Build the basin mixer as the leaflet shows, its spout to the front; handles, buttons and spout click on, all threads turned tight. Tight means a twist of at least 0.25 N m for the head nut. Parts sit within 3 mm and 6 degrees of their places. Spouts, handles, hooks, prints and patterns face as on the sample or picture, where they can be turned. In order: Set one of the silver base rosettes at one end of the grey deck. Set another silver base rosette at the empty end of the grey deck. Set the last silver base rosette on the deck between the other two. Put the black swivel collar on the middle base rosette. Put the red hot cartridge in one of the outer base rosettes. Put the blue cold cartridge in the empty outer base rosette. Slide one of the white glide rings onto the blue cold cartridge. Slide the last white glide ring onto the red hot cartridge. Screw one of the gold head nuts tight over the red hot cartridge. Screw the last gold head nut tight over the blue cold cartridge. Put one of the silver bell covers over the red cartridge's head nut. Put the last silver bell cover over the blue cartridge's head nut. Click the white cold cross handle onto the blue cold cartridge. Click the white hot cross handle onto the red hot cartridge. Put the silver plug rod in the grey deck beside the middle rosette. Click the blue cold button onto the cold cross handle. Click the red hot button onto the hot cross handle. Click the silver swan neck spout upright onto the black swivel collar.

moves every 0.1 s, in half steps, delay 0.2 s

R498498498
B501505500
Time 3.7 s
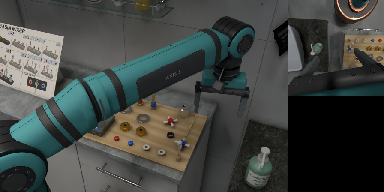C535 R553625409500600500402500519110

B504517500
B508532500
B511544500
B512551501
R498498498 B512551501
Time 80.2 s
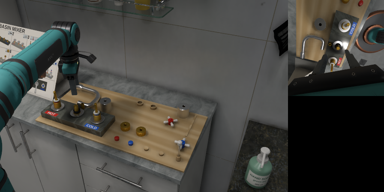C535 R435652480500600500509501400056

R617524456
R615532457
R613538457
R611548459
R604558461
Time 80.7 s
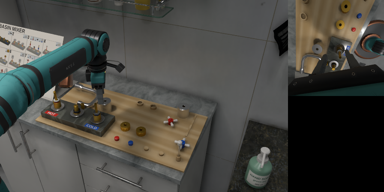C535 R461657471499600501509501400056

R583570468
R559580476
R531574485
R513560494
R502536498
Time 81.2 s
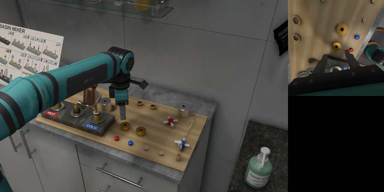C535 R480672464500600500509501400056

hold
hold
R498498498
hold
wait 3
R498498500
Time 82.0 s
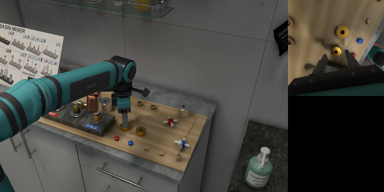C535 R481678464500600500509500400056

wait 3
R498506498
R496518497
R498532498
R498540498
R498538498
R498530500
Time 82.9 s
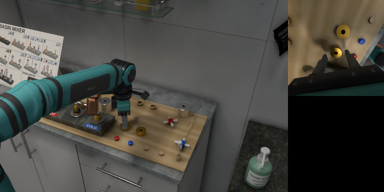C535 R480682464500600500509500400056

R498518498
hold
hold
R498498500500500500460
R498498500500500500460
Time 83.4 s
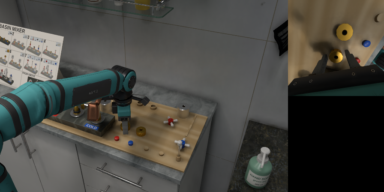C535 R480688464500600500509500400056

R498498500500500500460
R498498498500500500490
R498498498500500500490
R498498498500500500490
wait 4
R500476498
R498452500500498500500
R489418504500494500500
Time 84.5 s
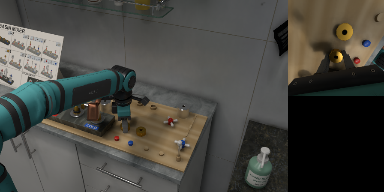C535 R480688464500600500509500400039

R474396508500490500500
R453386514500482500500
R431390520500474500500
R412402529500464500500
R398416535500458500500
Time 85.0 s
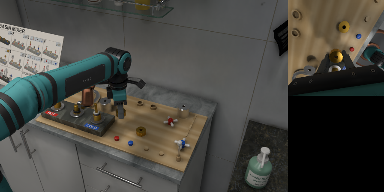C535 R475668465500600500517500401039

R390434538500456502500
R386448539500454502500
R385460541500454502500
R383470540500452502500
R383478540500452502500
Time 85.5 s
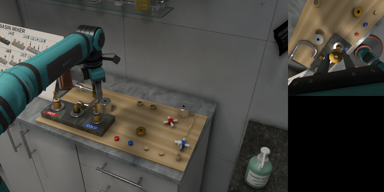C535 R452652473501600500547500412039

R383486540502452502500
R383494540502452500500
R383502540500452500500
R385514541500454502500
R394526538500456502500
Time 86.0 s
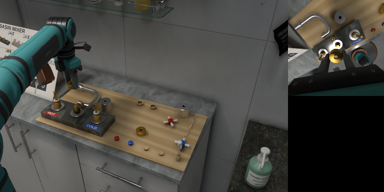C535 R426648482501600500576499435039

R418536530500466502500
R444538519502476502500
R470526507
R487512502
hold
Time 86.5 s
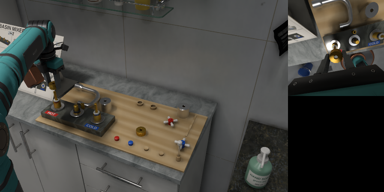C535 R407655489500600500591500457039

hold
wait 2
R502510498
R502520498
R502526498
R500526498500500498500
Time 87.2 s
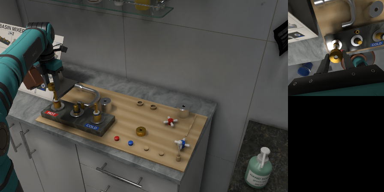C535 R407656489500600500591500458039

R500524498
R500524498
R500524498
R500526498
R500534498
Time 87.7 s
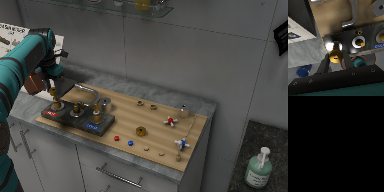C535 R407662489500600500591500458039

R500540498
R500538498
R500528498
R500514498
hold
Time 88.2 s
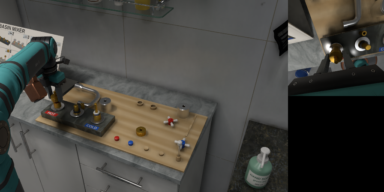C535 R407671489500600500591500458039

hold
R498500498500544500500
R498500498500588500500
R498500498500618500500
R498500498500626500500
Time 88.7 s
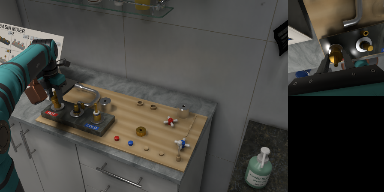C535 R407672489500600500588500453039

R498500500500628500500
R498502500500630500500
R498502500500630500500
R500502500500630500500
R500502500500630500500
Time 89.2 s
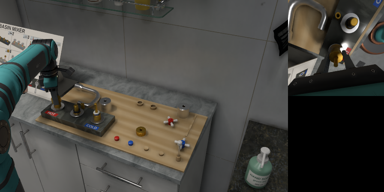C535 R407672489500600500514500401039

R500502500500630500500
R500502500502630500500
R500502500502628500500
R500502500502628500500
R500502500500630500500
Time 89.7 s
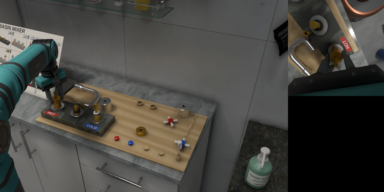C535 R407672489500600499424500435039

R500502500500630500500
R500502500502630500500
R500502500502628500500
R502502500500630500500
R502502500500630500500
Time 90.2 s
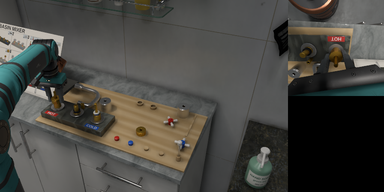C535 R407673489500600500404500527039

R502502500500630498500
R502502500500628498500
R502502498500628498500
R502502498500630498500
R502502498500630500500
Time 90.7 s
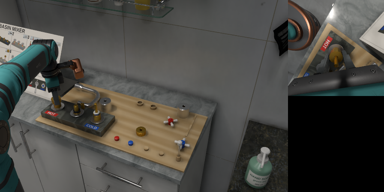C535 R407673489499600500470500595039

R502502498500630500500
R500502498500630500500
R500502498500630500500
R500502498498622500500
R500502498498584500500
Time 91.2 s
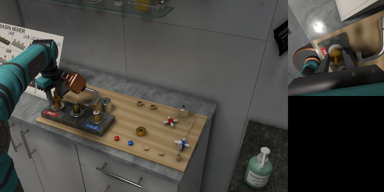C535 R407673489500600501564500577039

R500500498500542500500
R500500498500514500500
hold
hold
R500502498500500500512
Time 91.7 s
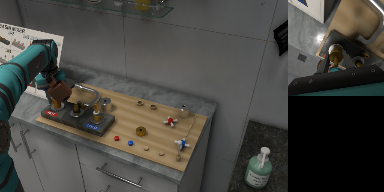C535 R407673489500600500595500531039

hold
hold
hold
R501496496500494500500
R500496498500458500500
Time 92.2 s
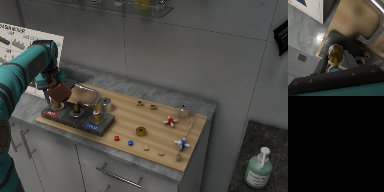C535 R407673489500600500595500530051

R500496498500418500500
R500498498500388500500
R500498498500378500500
R500498498500376500500
R500498498500376500500
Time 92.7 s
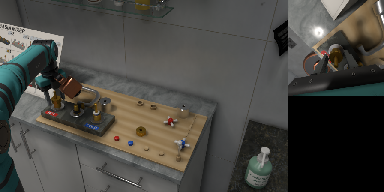C535 R407673489500600500569500572051

R500498498502376500500
R500498498502376500500
R500496498502376500500
R500496498500378500500
R500498498500378500500
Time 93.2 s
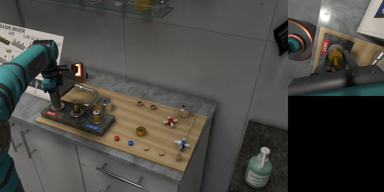C535 R407673489500600500481500598051

R500498498500376500500
R500498498502376500500
R500498498502376500500
R500498498500378500500
R500498498500376500500
